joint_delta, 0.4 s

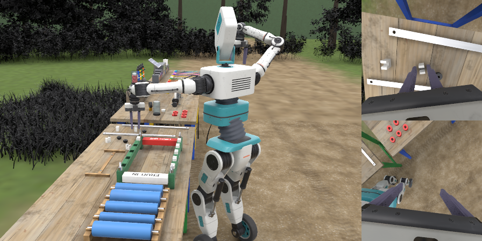R joints 9 130 19 96 -45 108 -162, 310 -403 427, 0 0 -100, 0 -100 0, 128. L joints 83 56 -95 82 88 -79 -1, 510 374 31, 0 0 -100, -46 -89 0, 34. Torso joints 369. Base. Camera -1280 1467 721, 73 -61 -29, -64 -77 1

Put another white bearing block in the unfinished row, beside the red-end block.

L500500500500500500500466 B500500500
